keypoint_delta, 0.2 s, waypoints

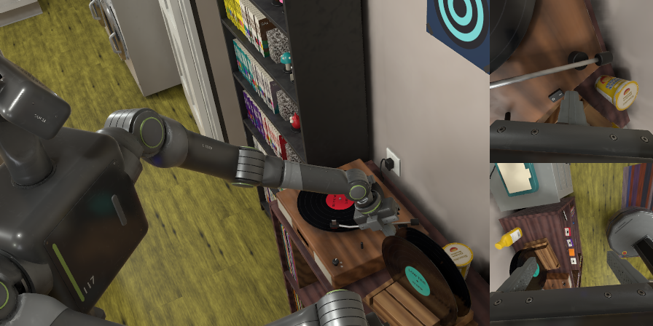R 32 1009 608, 10 97 22, -94 17 -30, 110. L 185 1322 1159, 44 89 -13, 86 -46 -24, 0. Camera 1426, -11 65 75, 99 17 0

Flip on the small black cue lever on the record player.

R499499501500501500500501500 L499505501505498500498502503
